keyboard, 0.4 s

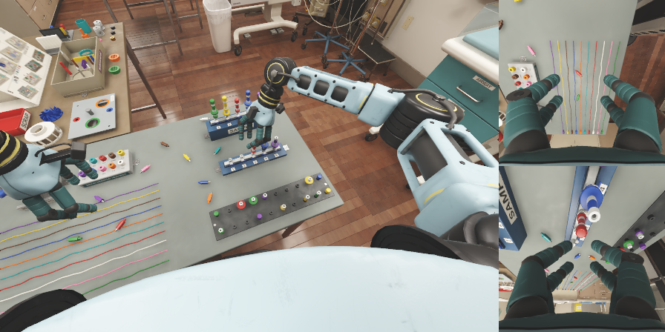R 2 482 374, -35 90 -27, 60 -1 -80, 25, tips 18 -21 131, 19 21 131, -19 20 131, -19 -21 131. L -343 355 138, 1 100 0, 35 0 -94, 61, tips 18 38 131, 19 -39 131, -19 -38 131, -19 38 131. Base. Head -10 60. Camera 608, 0 87 50, 100 0 0

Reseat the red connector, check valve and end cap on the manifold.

R> f22 w1 e1
